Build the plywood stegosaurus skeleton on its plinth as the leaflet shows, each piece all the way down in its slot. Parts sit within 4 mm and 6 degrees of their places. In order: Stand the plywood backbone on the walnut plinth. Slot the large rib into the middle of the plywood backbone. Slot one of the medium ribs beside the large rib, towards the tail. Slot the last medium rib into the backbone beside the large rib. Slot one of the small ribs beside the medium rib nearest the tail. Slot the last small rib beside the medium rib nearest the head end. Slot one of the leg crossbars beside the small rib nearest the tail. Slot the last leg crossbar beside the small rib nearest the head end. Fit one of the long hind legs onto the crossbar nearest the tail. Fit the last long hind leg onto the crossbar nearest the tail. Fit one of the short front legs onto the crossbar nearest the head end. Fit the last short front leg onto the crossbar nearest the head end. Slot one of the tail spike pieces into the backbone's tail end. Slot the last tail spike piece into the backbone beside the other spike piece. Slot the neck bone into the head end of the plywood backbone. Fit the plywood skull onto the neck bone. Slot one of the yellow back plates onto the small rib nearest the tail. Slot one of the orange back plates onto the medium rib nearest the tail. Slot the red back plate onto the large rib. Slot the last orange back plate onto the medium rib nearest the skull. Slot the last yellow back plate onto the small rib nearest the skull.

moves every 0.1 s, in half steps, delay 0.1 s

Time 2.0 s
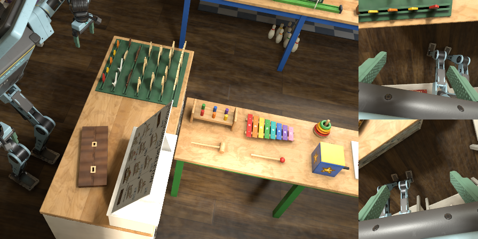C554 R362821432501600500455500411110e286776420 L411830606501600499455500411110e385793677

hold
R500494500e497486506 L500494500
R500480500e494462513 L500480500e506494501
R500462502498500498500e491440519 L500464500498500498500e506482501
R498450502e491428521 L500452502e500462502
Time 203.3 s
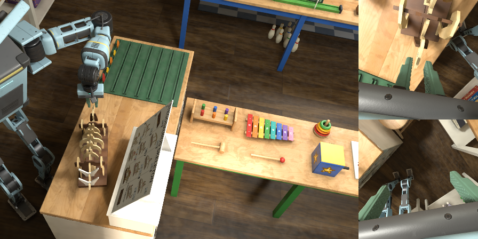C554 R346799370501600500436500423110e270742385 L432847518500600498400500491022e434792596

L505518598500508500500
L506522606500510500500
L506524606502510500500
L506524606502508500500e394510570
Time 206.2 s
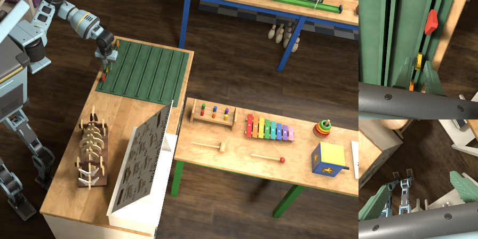C554 R346799370501600499436500423110e270742385 L437881605500600500401500516022e370797630

L500498500500500500478
L500500500
hold
hold
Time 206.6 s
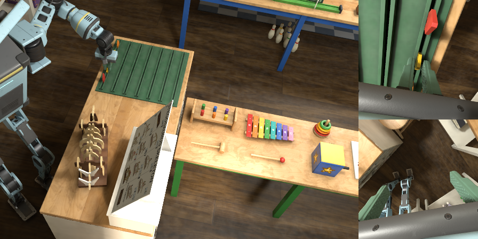C554 R346799370501600499436500423110e270742385 L437881605500600500401500516005e370796630

hold
hold
L500484500
L500466498
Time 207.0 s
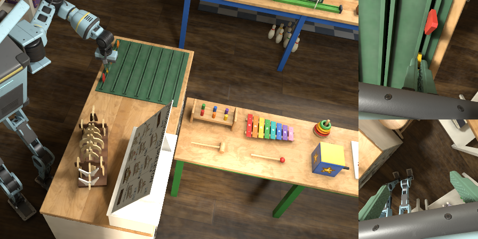C554 R346799370501600499436500423110e270742385 L437879605500600500401500516005e370796630

L503460494
L504460485e500494500
L511458457500498502500e516498501
L517456430500496500500e537500498
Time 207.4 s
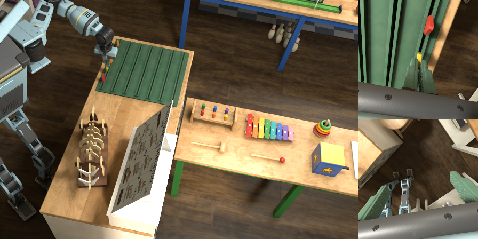C554 R346799370501600499436500423110e270741385 L438870600500600500401500515005e370794630

L522458414502496500500e553500496
L521462406500496500500e564502492
L520464402500496500500e575500488
L518466402500496500500e580504482
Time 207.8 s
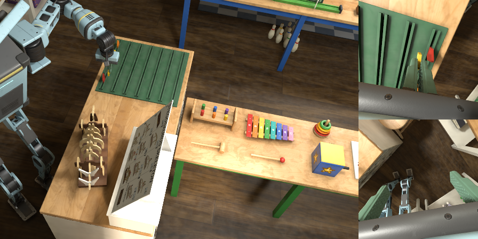C554 R346799370501600499436500423110e270741385 L442861580500600501401500512005e384794628

L518468402498494500500
L516468401498494500500
L512468399500496500500
L510470400500496502500
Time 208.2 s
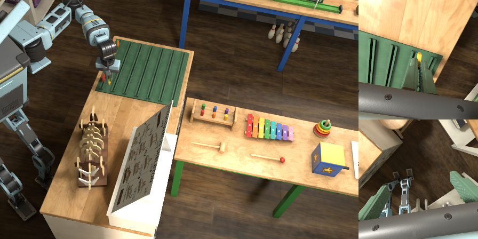C554 R346799370501600499436500423110e270742385 L446854558500600500400500508005e403794622

L510470400500496500500
L508468400500494500500
L506470400500494500500
L504470399498496500500
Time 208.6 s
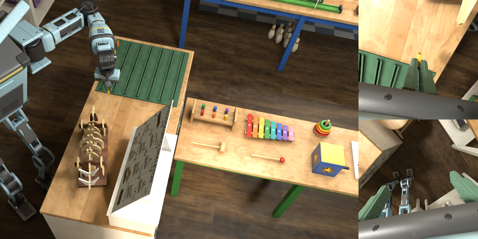C554 R346799370501600499436500423110e270742385 L447847536500600501400500504005e423793609

L502468399498496500500
L500468399500494500500e570480416
L500470399500494500500e563474411
L498470398500496498500
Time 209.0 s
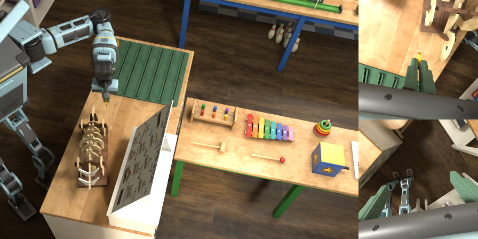C554 R346799370501600499436500423110e270741385 L448840514500600500400500500005e438789590

L494472400500496500500
L494468400498496500500
L492470399498494500500
L488472399500494500500
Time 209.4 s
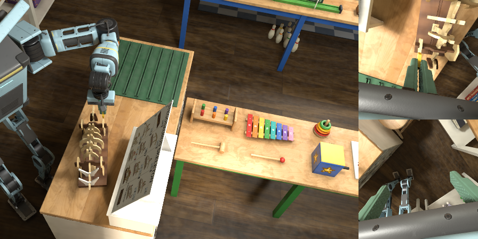C554 R346799370501600499436500423110e270741385 L446833492500600500400500497005e447785568

L488472399500496500500e516474397
L486472399498496498500
L483474400498494498500
L481476402
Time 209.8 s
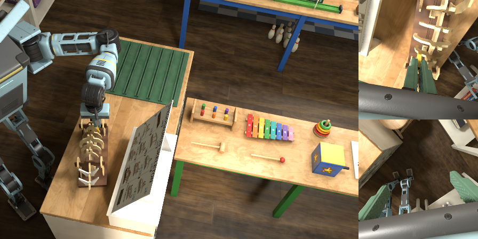C554 R346799370501600499436500423110e270741385 L443827469500600500400500493005e450780545

L482480410500496500500
L484486423498496500500
L487496441e488490446
L492506462498498500500
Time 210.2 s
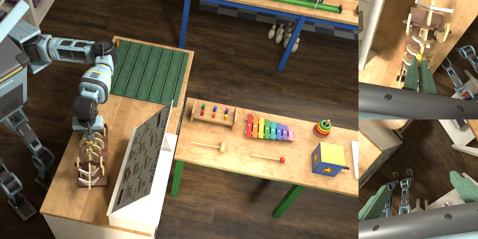C554 R346799370501600499436500423110e270742385 L439824452499600500400500491005e447778528

L497516481
L499520496
L500516502
hold
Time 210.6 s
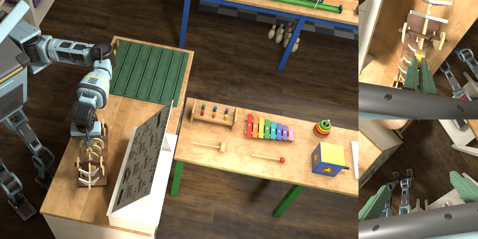C554 R346799370501600499436500423110e270742385 L438828450500600500401500490005e447779526

hold
hold
L494506499
L490510498
L492512499
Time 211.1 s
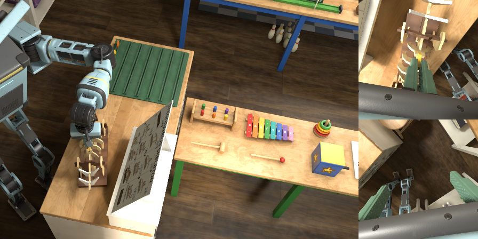C554 R346799370501600499436500423110e270742385 L437829450500600500401500490005e447780526

L498514500
L500520502
L500526502
L500530500
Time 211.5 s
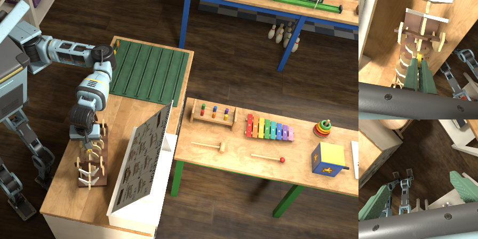C554 R346799370501600499436500423110e270742385 L437833450500600500401500490005e447782526

L500528500
L500516500
hold
hold
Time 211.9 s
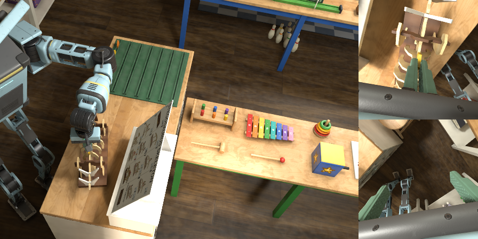C554 R346799370501600499436500423110e270742385 L437836450500600499401500490005e448784526

hold
L500504500502500500517
hold
hold
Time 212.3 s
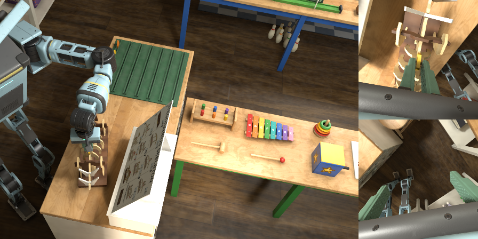C554 R346799370501600499436500423110e270742385 L437837450500600500401500490022e448784525

hold
L500490500
L500474500
L500464500
